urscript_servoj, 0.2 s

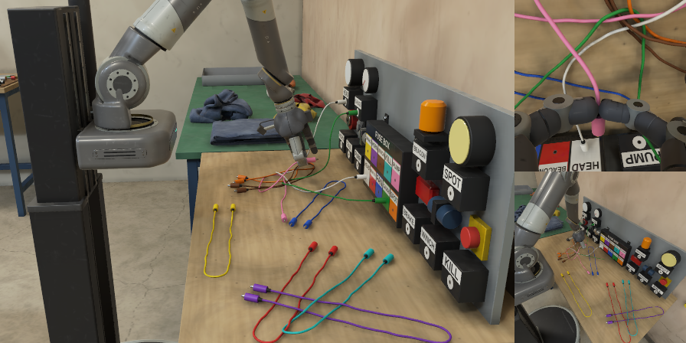R joints -9 37 28 120 -80 29 9, 531 258 86, 32 3 -95, 16 98 8, 0, tips 0 -14 158, 30 95 176, 0 8 159, -30 95 176. Torso joints 797. Base. Camera 294 -1254 573, 6 95 -32, 100 -7 -1
servoj([-0.1568, 0.6485, 0.4860, 2.0940, -1.3926, 0.5069, 0.1563])
rq_move(255)
set_thumb([0.000, -0.014, 0.158])
set_index([0.030, 0.095, 0.176])
set_middle([0.000, 0.008, 0.159])
set_ring([-0.030, 0.095, 0.176])
set_torso([0.797])
set_base([0.000, 0.000, 0.0000])

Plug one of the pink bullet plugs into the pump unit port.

servoj([-0.1379, 0.7580, 0.5093, 1.9761, -1.4083, 0.4832, -0.0257])
set_thumb([0.000, -0.005, 0.152])
set_middle([0.000, -0.006, 0.151])
set_ring([-0.030, 0.094, 0.176])
set_torso([0.796])
